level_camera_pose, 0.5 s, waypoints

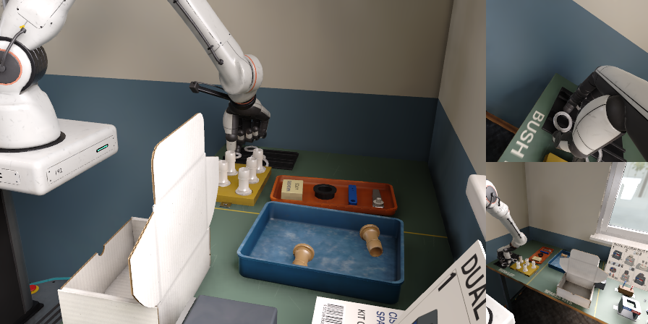R -21 453 1234, -11 99 7, 23 -4 97, 24, tips 21 35 177, 21 99 178, 9 62 106, -14 57 94, -30 56 84. Base. Camera 478, 0 36 93, 100 0 0
R495613558489599507523496597024t500500500i500500500m500500500r500500500l500500500 B500500500

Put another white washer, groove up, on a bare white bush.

R495613558489599507523496597006t500507499i501491499m500500497r500500497l500500498
